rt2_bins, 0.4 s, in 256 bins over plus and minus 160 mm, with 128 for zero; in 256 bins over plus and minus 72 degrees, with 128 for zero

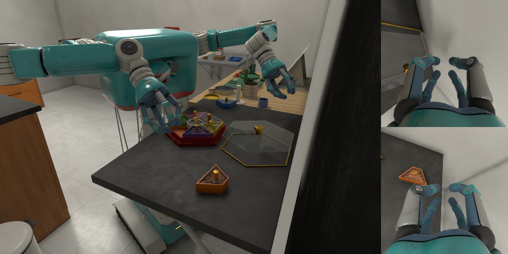R 552 -265 190, 76 2 -65, -11 -98 -16, 28, tips 0 -21 123, 21 0 123, 0 20 123, -21 0 123. L 598 181 189, 74 -14 -66, 39 89 25, 28, tips 0 21 123, 20 0 123, 0 -21 123, -20 0 123. Base. Camera 962 -538 431, -69 57 -45, 64 77 0

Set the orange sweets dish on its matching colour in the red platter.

0 133 134 122 128 128 128 198 128 128 128 128 128 128 128 128 128 128 128 128 128 128 128 128 128 128 198 128 128 128 128 128 128 128 128 128 128 128 128 128 128 128
